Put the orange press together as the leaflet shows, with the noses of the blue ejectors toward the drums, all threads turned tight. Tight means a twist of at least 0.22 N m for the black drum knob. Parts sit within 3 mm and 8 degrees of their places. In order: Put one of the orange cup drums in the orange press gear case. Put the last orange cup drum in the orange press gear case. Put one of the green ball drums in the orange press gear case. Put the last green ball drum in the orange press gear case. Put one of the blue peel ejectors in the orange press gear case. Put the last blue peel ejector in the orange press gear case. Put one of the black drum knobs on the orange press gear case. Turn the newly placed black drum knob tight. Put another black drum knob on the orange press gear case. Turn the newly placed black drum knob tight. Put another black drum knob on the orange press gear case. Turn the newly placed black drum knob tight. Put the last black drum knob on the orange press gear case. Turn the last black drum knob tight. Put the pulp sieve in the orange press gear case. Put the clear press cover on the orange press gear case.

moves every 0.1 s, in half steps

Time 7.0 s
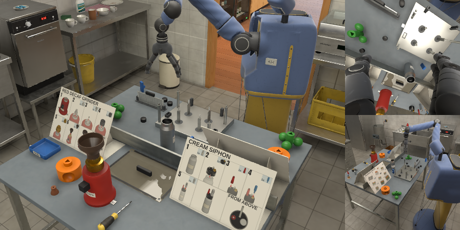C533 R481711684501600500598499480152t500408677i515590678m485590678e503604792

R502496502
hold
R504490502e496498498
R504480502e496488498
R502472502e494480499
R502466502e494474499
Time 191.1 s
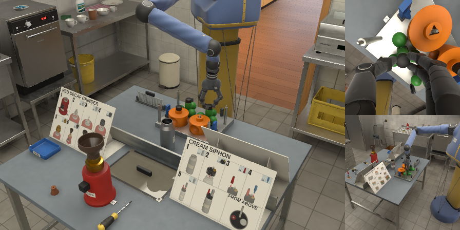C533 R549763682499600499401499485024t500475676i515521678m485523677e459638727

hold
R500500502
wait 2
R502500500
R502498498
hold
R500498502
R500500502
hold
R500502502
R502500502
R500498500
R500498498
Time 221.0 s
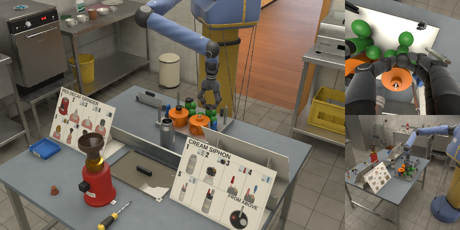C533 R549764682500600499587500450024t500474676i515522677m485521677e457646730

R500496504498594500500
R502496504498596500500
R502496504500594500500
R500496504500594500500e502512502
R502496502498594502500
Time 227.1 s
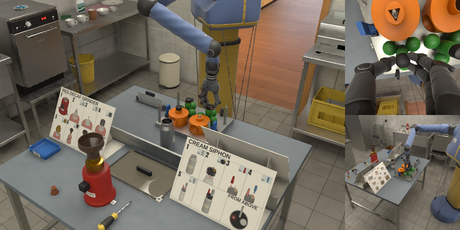C533 R549764682499600500439500579024t500474676i515522677m485521677e462629724

R498496504498596500500
R498496504498598500500
R498496504498596500500e495522507
R500496504498596500500
R500496504498596500500
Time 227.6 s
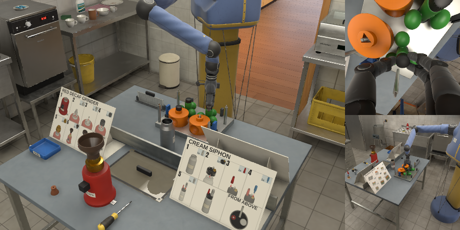C533 R549764682500600500524500597024t500474676i515522677m485521677e460634726

R500496504498596500500e495520507
R500496504498596502500
R501496506498596502500
R501496506498598500500e495516507
R500496504498592500500
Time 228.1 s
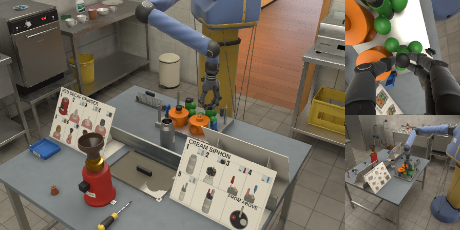C533 R549765682499600500587501549024t500474676i515522677m485521677e459639728

R500496504498578502500
R500496504498566502500
R502496504498558500500
R502496504498552500500
R502496504500532502500e500502500
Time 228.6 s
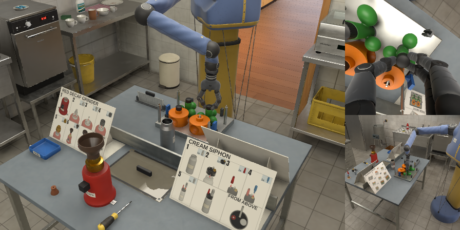C533 R549765682500600499599500485024t500474676i515522677m485521677e458642729

R502496504500512502500
hold
hold
R502496504500520500500
R502496504500542500500e502504500
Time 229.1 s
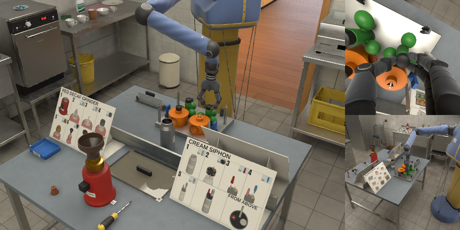C533 R549765682500600499595500470024t500474676i515522677m485521677e458642729

R502496504500552502500e505486493
R502496504498550502500e507482491
R502496504498530502500
hold
hold
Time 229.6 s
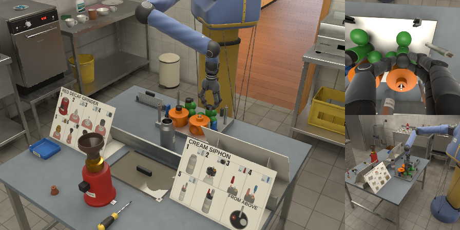C533 R549765683499600499581500442024t500475676i515521676m485522677e458640728

R502496502500516500500m500485494
R502496502500530500500
R502496502500534500500
R502496502500532500500
R502496500500520500500i500490497
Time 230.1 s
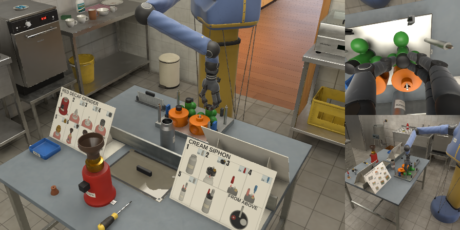C533 R549765683500600499569500428024t500475676i515521676m485522677e458641729

hold
hold
R502498502500500500500
hold
hold
